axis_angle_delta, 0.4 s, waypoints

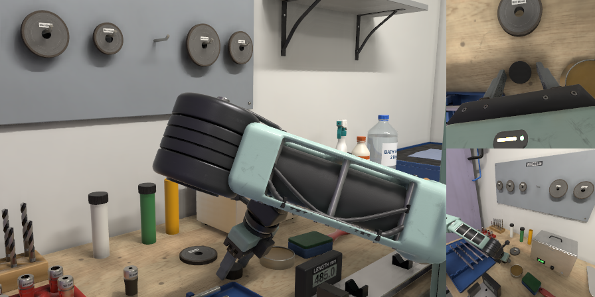R 218 -619 919, 9 -50 -86, -98 -17 0, 63. Camera 769 -10 1311, -64 -75 -16, -76 65 0

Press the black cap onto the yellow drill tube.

position: 0.1 0.0 0.0; gripper: 2.3
